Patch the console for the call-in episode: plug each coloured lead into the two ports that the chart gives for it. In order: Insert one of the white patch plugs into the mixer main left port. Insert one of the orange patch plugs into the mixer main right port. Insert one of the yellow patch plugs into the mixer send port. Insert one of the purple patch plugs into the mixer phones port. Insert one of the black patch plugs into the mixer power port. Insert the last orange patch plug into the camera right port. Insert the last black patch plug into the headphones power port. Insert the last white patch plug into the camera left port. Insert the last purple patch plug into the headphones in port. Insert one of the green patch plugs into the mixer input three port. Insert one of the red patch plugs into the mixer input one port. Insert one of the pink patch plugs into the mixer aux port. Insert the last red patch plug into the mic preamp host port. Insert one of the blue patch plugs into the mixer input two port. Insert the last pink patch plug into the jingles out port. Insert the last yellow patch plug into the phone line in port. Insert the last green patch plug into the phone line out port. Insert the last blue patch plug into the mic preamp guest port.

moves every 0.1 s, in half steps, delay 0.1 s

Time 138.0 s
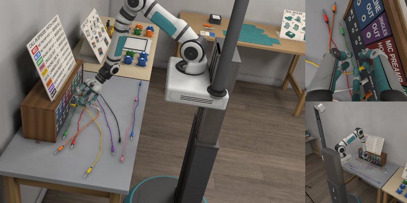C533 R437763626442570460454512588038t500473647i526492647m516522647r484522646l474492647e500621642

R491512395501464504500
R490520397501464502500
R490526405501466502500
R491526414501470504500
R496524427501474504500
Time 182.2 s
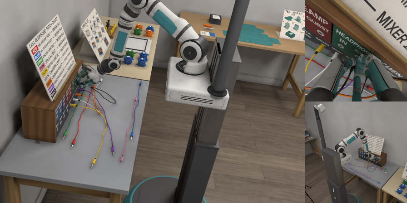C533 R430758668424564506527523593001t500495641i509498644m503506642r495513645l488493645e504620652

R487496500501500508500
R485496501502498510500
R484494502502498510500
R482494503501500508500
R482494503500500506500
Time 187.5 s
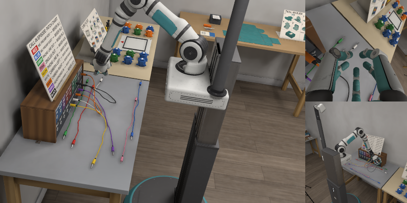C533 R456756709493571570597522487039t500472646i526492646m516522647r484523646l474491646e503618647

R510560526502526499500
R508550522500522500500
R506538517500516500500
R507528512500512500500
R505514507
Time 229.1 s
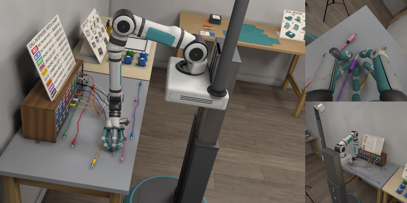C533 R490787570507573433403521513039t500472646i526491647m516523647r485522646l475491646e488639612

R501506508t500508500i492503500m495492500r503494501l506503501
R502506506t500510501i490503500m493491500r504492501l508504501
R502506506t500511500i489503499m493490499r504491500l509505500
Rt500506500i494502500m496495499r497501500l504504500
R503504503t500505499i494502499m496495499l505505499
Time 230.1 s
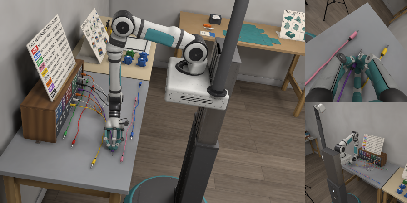C533 R490789572507573432403521513007t500490644i509496644m505507644r496515645l489492646e488641614

Rt500501500i499501499m499498499r500492497l505506497
Ri497501498m498497498r500491496l506507496
Rt500503498i495502497m497496497r501489495l508507495
Rt500505497i494503496m496495496r502488494l509508494
Ri493503496m496494496r503487494l510508494
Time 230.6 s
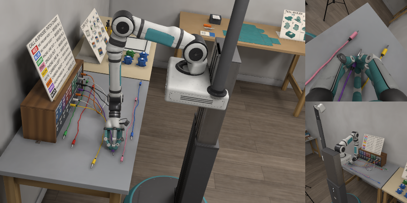C533 R490789571507573432403521513008t500489645i510496644m505507644r496515646l488492646e488641614

Rt500506496i492503495m495493495r504486493l511508492
Rt500507496i491504495m494492495r504485493l512509492
Rt500505497i494503496m496495496r502488494l510508493
Rt500499500i501501500m500501500r498494498l502506498
R503496501
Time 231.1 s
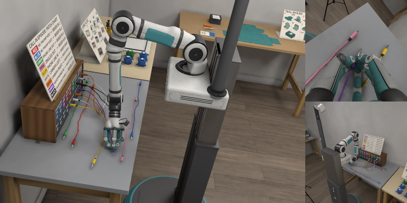C533 R490789571507573432403521513007t500489645i510496644m505507644r496515646l488492646e488641614

R501492502m499500500
R501486502500502500500i500501500
R501480504
R501474504500502500500l504505498
R498468505498504501500
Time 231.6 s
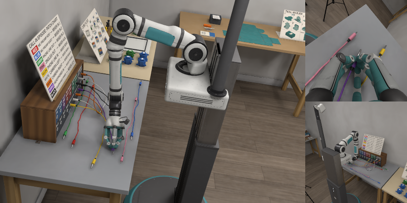C533 R490786572506574433403521514010t500488645i512496645m505508645r494516646l487492647e488639614

R499462509498508501500m500499500
R496458512500510500500t500501500i498501500
R497468510500508500500
Ri498501499
hold
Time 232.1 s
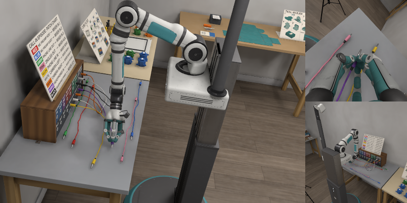C533 R489778573501573432404521520010t500488646i512496645m506508645r494516646l486492647e491630616

hold
hold
R500490511500504500500
R496480518500510500500
R493470526500518500500
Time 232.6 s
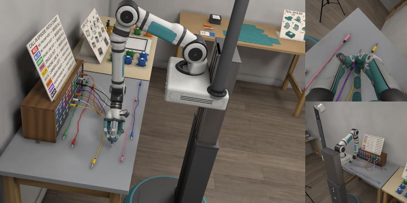C533 R488777575500573432405521522010t500488646i512496645m505508645r494516646l486492647e491629617

R488464530500522500500
R484456538500526500500
R483450545500530500500
R482448549500532500500
R482450549500534500500
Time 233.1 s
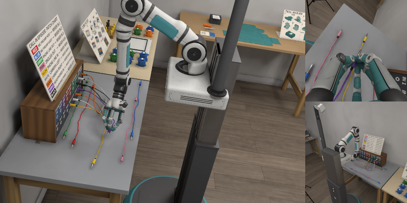C533 R483764585483573434414521546010t500488646i512496645m505508645r494516646l486492647e498617626

R481454552500534500500
R482458554500536500500
R480462554500536500500
R480466554498534501500
R480470556500534500500
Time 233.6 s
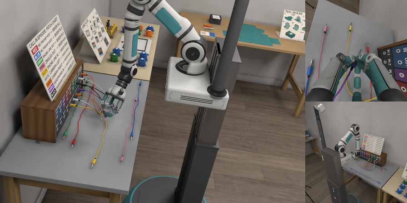C533 R476754600463573443433521571010t500488646i512496645m505508645r494516646l486492647e507606634

R481474558501534502500
R480474556501536502500
R482476556500536500500
R480476556500534500500
R480476556500534500500
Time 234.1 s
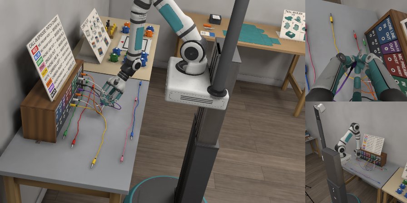C533 R470747615446573458459521589010t500488645i512496645m505508645r494516646l486492647e514600638

R480476556500536500500
R479480557500536500500
R475484558501536502500
R470488558503534501500
R468494557502534499500
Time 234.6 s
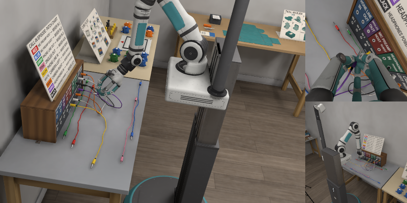C533 R463743631436573477489521597010t500488645i512496645m505508645r494516646l486492647e519597639

R463500556500536500500
R460510558500536500500
R453518558500534500500
R446528556500532500500
R442534549503530501500
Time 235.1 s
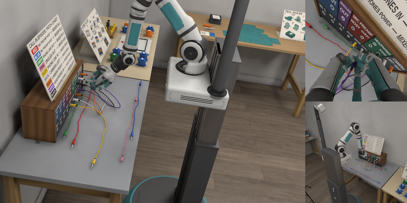C533 R450747647432573498520522595010t500488645i512496645m505508645r494516646l486492647e514601641

R445538535503522501500
R453538522500512500500
R464532511500506500500
R476524505
R490512502
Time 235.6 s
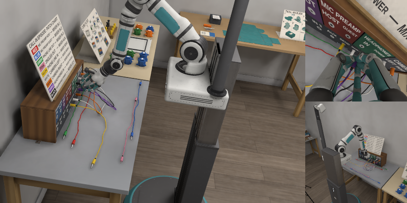C533 R439756653432573506531521593010t500488645i512496645m505508645r494516646l486492647e506610641

R498502501
hold
hold
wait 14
R498500501500498500500
R494500500500494500500
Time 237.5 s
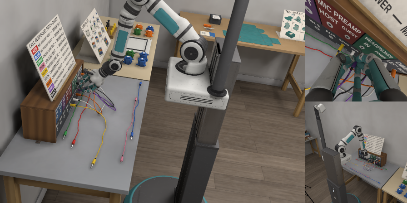C533 R438757653432573506530521593010t500488645i512496645m505508645r494516646l486492647e505612641

R490498502
R490498502
R492498501
R492498501
R490498502
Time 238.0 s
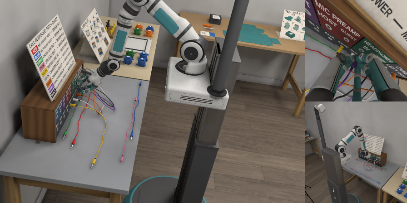C533 R435757653432573504528521594010t500488645i512496645m505508645r494516646l486492647e504613641

R490498502
hold
hold
hold
hold
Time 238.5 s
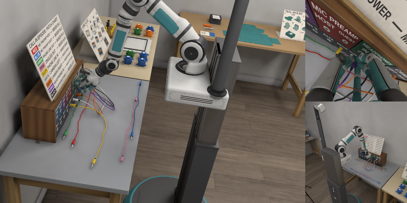C533 R433757653432573504529521593010t500488645i512496645m505508645r494516646l486492647e504613641

Ri499501499m500500499
Rt500496500i504499500m503504500r498498498l499503498
Rt500489501i511497501m508511502r493504500l492501499
Rt500485501i514496502m510514502r491507500l488500500
Rr491506501l488500500
Rr494504500l491499500
Rr497501500l496499500
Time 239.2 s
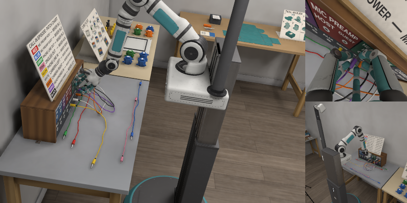C533 R433757653432573504528521594037t500473646i525492647m515521646r484522647l474492646e504613641

Rl499500500
Rr501500500l501500500
R502496499r501500500
hold
R503494501
R504494500501500502500
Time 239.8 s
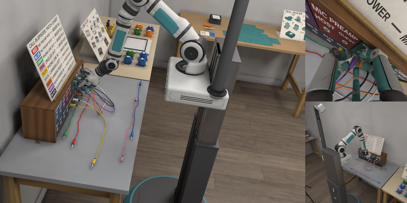C533 R433756653432573504528521594039t500472646i526492647m516522646r484522646l474491646e504613641

R504492500501502504500
R506492500500502504500
R509492501500502506500
R510494503500502506500
R509498501500502506500
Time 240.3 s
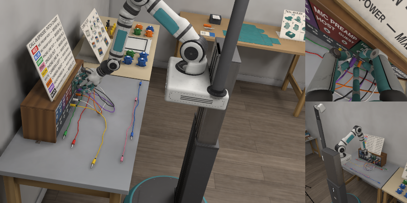C533 R434755653429570506529522593039t500472646i526492647m516522646r484522646l474491646e505612641

R506502500500500506500
R504504500501500504500
hold
hold
R506502498500502506500
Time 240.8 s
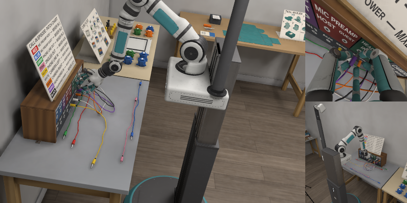C533 R435756653427568506529522593039t500472646i526492647m516522646r484522646l474491646e504614641

R509504497500506513500
R509506497501506515500
R509508497501506515500
R508508499501506515500
R506504500502506512500
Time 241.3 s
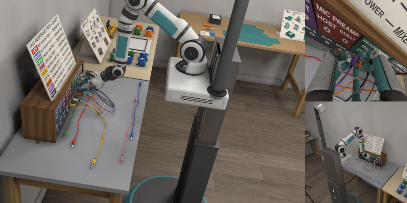C533 R437757652420559511531525592039t500472646i526492647m516522646r484522646l474491646e500619642

R504500500
hold
R503500501499500503500
hold
R500498500500500500500
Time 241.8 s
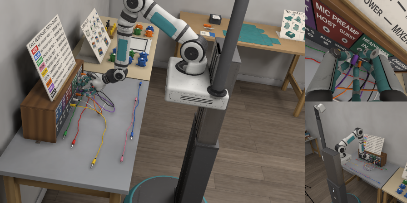C533 R437758652418556512531526591039t500472646i526492647m516522646r484522646l474491646e499621642

R500496500
hold
Rt500501500i498501499m499499500r501499500
R504500500t500505500i494502499m497496500r503496500l504501500
R506504500501498502500t500508500i491503500m495493500r505493500l507502500
R506504500t500511500i489503500m494491500r506491500l510503500
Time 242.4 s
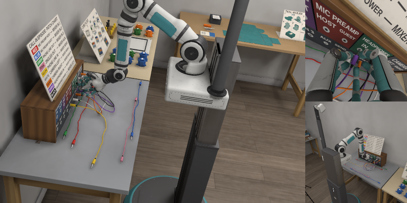C533 R437758652418556512531525592031t500476647i522493646m514519647r486520647l476492646e499621642

R504504500500498504500t500511500i489503500m493490500r507490500l511504500
R504504500t500506500i495501500m497495500r503496500l511504500
R507504502t500505500i495502500m497495500r502498500l505502500
R504502500501500502500t500502499i497501498m498497498r502496498l503501498
R503502501t500505497i492503495m495493495r505492495l507503495
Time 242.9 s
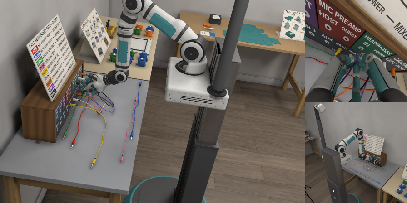C533 R438759652417555511529526592011t500487647i512496647m508511647r492513647l486495647e498624643

R504502500l506503495
R505502502t500503499i496501498m498497498r503495498l504502498
Rt500504499i494502498m496495498r504493497l506503497
Rt500505498i493502497m496494497r504492496l507504497
R500496500500498494500t500506497i491503495m495493496r505491495l508504495
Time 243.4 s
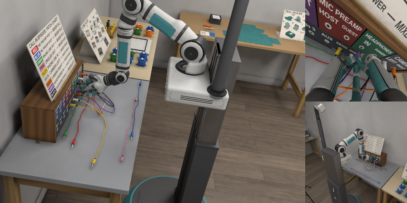C533 R438760652417554511529526592006t500489646i510497646m506508646r494510646l488495646e498624643

R499492503498498490500t500500501i499500500m500499500r500498499l500502500
R497486503499496485500t500507496i489504493m493491493r507489493l510505493
R495484504497494482500t500514491i481507486m488484486r512482486l519508486
R495484504497494480500i480507486l520508486
R495486504497496482500t500512493i483506489m490486489r511484488l517508489
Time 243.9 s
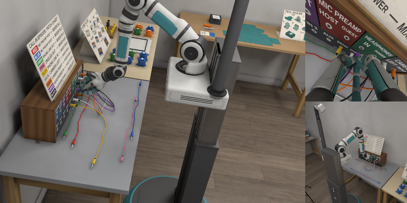C533 R438758653425566507529523593003t500491645i509497645m505507644r494510646l489494645e502616642

R493490503t500511494
R488494502
R485496501500500500500t500510494i485505490m491487490r510485489l516507490
R484496502t500509495i486504491m492488492r509486490l514507491
R484498502t500508495i487504492m493489493r508487491l513506492
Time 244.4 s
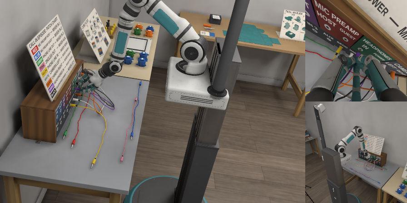C533 R435757653429570506530522593003t500491645i509497645m505508645r494510646l489495646e503614641

R484496502t500498502i502499502m502501502r499499501l500502501
R479496501t500498501i502499501l501503501
R475498503r500498500
R472500504
R470500505r503495498l505503498
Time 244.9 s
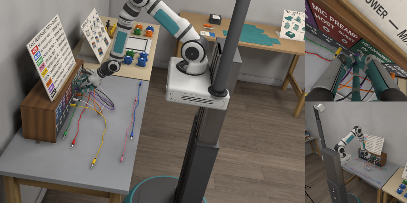C533 R434756653429571506530522593009t500488647i512496647m506509647r491512648l485495648e503614641

R470500505r504494498l506503498
Rr505493497l508503497
Rl509503497
Rr507491496l510503496
Rr507491495l511504495
R470502505r508490495l512504495
R472500504r508489494l512504494
R476500505r508489494l513504494
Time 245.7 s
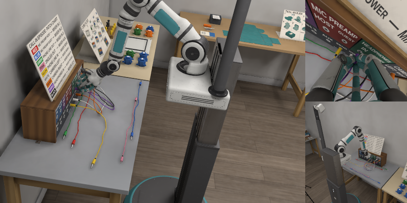C533 R434756653430571506530522593010t500488647i512496647m506509647r491513649l486495649e503614641

R484498504r508488493
R491498503r508488493l513505493
R494496502r507488493l513506493
Rr507487493
R490494502r507487492l513507492
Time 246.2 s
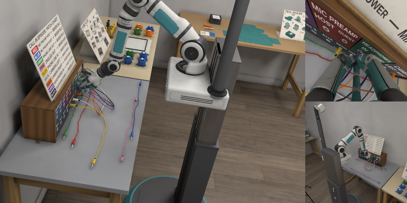C533 R434757653429571506530522593008t500488647i512496647m507509647r493512648l488494648e503614641

R486496503
R482496503r506486492
Rr506486491l513508491
Rl514508491
R488496502r506485491l514509491
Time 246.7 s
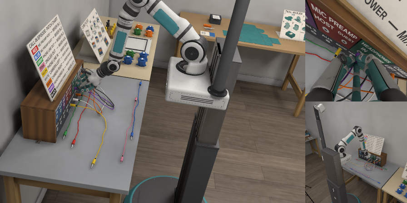C533 R433756653429570506530522593008t500488647i512496647m507509647r494511648l489494648e503614641

Rr506485491l513509491
Rr506485490l513509490
R490496502r506484490l514510490
R486496503
R484494504r505484490
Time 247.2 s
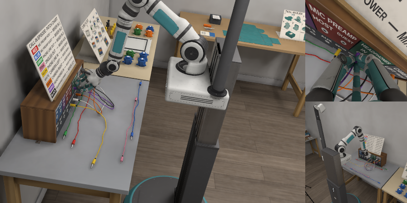C533 R433756653429570506530522593008t500488647i512496647m507509647r494511647l489494647e503614641

R484494502r505483490l514511490
R485496501r505483489l514511489
R486496503r505482489
Rl515512489
Rr505481489l515512489
hold
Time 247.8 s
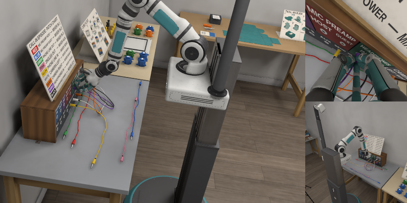C533 R432757653429571506530522593008t500488647i512496647m507509647r494511647l488494647e503615641

R490494502t500497500i502499500m501503500r503484489l512512489
R494494502t500494500i505498500m503506500r500487489l508511490
R498496501t500491500i508497500m505508500r497491490l503509490
Rt500489500i510497500m507509500r495495491l499508491
R503496501t500489500i511497500m507509500r492499493l494506493
Rt500493500r492500495l494505495
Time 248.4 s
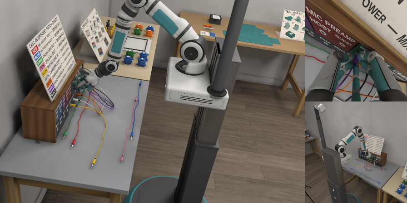C533 R431756653428570506530522593024t500478647i520493647m512517647r490513642l484496642e503615641

R509498501500500500500r493501498l494504498
R506500500i506498501r494502501l494502501
R506502500i506498501r496503503l494501502
R506504500499500498500r497504504l495498504
R509504501r498505505l495497505
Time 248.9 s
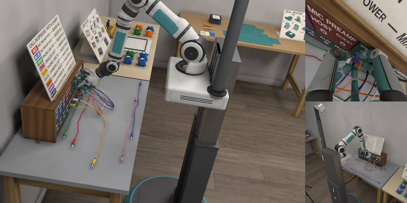C533 R432757653429570506530522593036t500473647i527491646m516522647r482516641l476498641e503615641

R511504500i503499501r499505505l496496505
Ri499500500r502504504l499495503
R504500500i498501500l501496502
hold
hold
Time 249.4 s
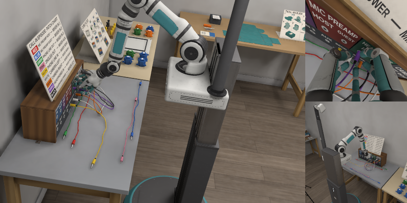C533 R433758653429570506530522593039t500473647i527492647m516522647r483522647l473492647e503615641

Ri499500500r501500500
R506492500
R515480499
R524468495502498499500
R531456491502492499500
R529454485502486499500
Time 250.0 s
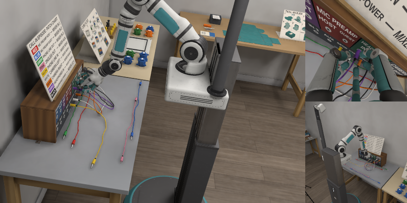C533 R438752652429570505528521594039t500473647i526491647m516522647r484522647l473492647e507609641

R521458477504478499500
R510468471506470500500
R503478467507466502500
R496486467507464502500
R496488467507464502500
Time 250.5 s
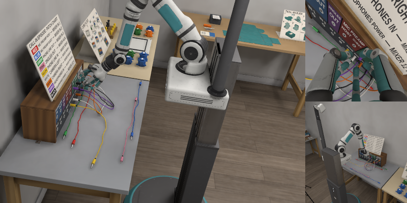C533 R440745645429570492505516598039t500473647i526491647m516522647r484522647l473492647e512603640

R496490467507464502500
R498492467508464504500
R498496467508464504500
R498498467506464504500
R496498467506464504500
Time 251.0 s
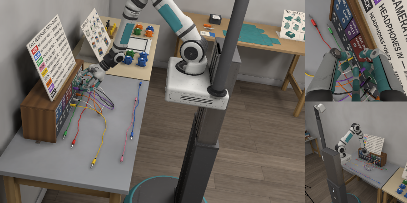C533 R439743634434570473469508595039t500473647i526491647m516522647r484522647l473492647e512603640

R497500469506464504500
R498502467506464504500
R498508467504464505500
R498514467504464505500
R496520467504464505500
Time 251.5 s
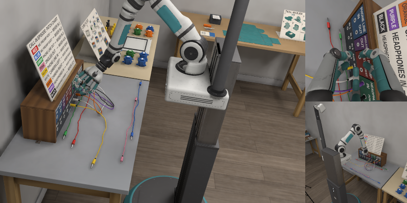C533 R438745626442569457442502582039t500473647i526491647m516522647r484522647l473492647e510605640

R496530467505464507500
R497542469503464507500
R497552469503466507500
R498562473502468506500
R499564475502472506500
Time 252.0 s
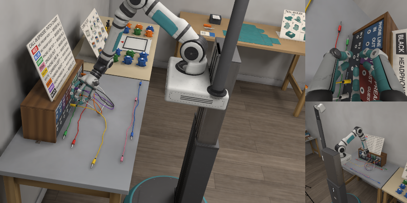C533 R437757616456568442418495556039t500473647i526491647m516522647r484522647l473492647e500620641

R499558479502476506500
R500546483502480506500
R501536487501486504500
R501522491501490502500
R501510497
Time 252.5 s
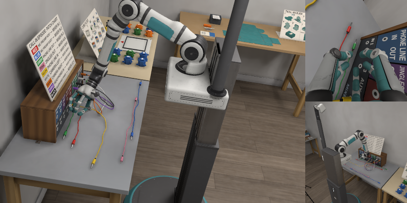C533 R436770611464567436409491542039t500473647i526491647m516522647r484522647l473492647e494632641

hold
hold
hold
R500502489499500503500
R499508475498500507500
R498512460499500509500
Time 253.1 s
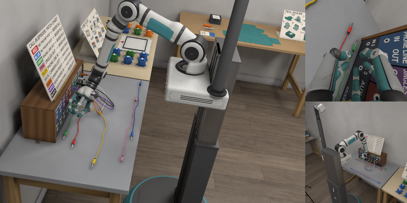C533 R436771609463566435410489541039t500473647i526491647m516522647r484522647l473492647e493633640

R496516450498500511500
R494518443497500514500
R494522438497498516500
R492522443499498515500
R493522452499500513500
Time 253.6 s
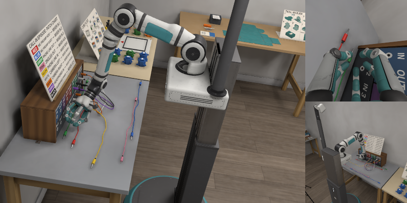C533 R433776594456560434411479540039t500473647i526491647m516522647r484522647l473492647e489640631

R491522469499500509500
R490522485
R490522497499500503500
R490518502
R493516503
